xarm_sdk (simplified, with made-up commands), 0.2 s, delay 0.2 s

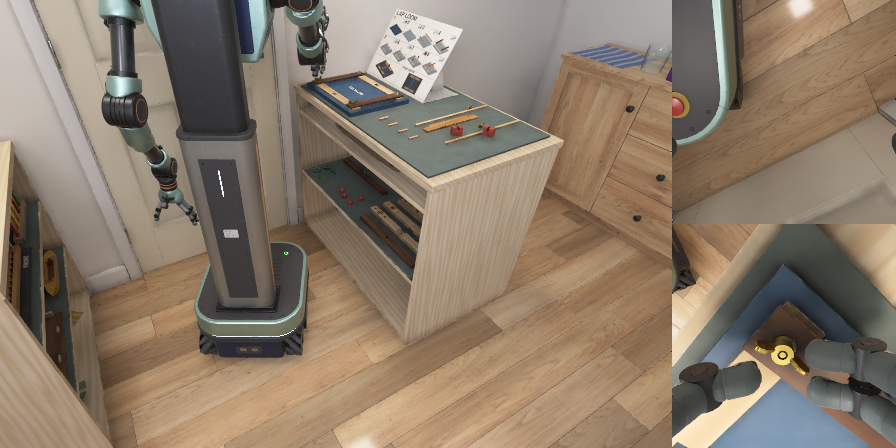R 611 -252 866, 0 0 -100, 97 -26 0, 23, tips 0 -21 129, 12 19 131, -12 20 131. L 80 286 488, 0 6 -100, 3 100 6, 126, tips 0 75 145, 12 -74 147, -12 -74 147. Base. Camera -1184 -337 1480, 78 0 -62, 1 -100 0
right.set_servo_cartesian([610.5, -251.9, 866.0, -179.7, -0.2, 74.9])
right.set_gripper_position(156)
right.move_thumb(0.0, -20.8, 129.2)
right.move_index(11.5, 19.1, 130.6)
right.move_middle(-11.5, 19.8, 130.7)
left.set_servo_cartesian([80.3, 286.1, 488.4, 176.5, -0.4, 178.5])
left.set_gripper_position(850)
left.move_thumb(0.0, 75.1, 145.4)
left.move_index(11.5, -74.1, 146.5)
left.move_middle(-11.5, -74.1, 146.5)
base.move(0.0, 0.0, 0.0)

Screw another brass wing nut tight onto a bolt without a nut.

right.set_servo_cartesian([610.3, -251.2, 860.7, -179.7, -0.2, 122.4])
right.set_gripper_position(155)
right.move_thumb(0.0, -21.5, 129.2)
right.move_index(11.5, 19.4, 130.7)
right.move_middle(-11.5, 20.4, 131.1)
left.set_servo_cartesian([80.2, 286.0, 488.5, 176.5, -0.3, 178.5])
base.move(-0.1, -0.1, 0.0)
